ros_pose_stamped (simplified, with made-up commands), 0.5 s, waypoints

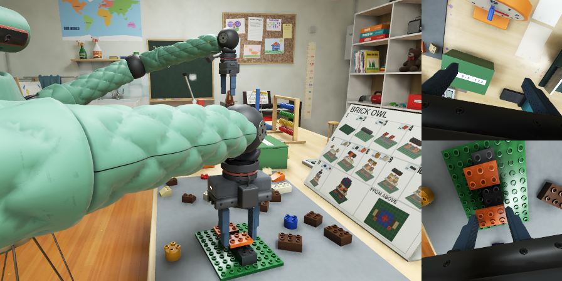R 622 -428 59, 0 0 -100, 100 9 0, 47. L 824 251 295, 0 0 -100, 0 100 0, 110. Camera 446 -894 358, 25 94 -22, 97 -26 -1
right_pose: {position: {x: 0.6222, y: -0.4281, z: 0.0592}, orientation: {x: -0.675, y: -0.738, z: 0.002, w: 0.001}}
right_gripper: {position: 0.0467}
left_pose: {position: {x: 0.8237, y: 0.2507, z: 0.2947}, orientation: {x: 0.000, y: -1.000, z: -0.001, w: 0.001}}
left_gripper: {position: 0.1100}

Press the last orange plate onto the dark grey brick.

right_pose: {position: {x: 0.6224, y: -0.4290, z: 0.0479}, orientation: {x: -0.678, y: -0.735, z: -0.002, w: 0.001}}
right_gripper: {position: 0.0369}
left_pose: {position: {x: 0.8237, y: 0.2507, z: 0.2947}, orientation: {x: 0.000, y: -1.000, z: 0.000, w: 0.001}}
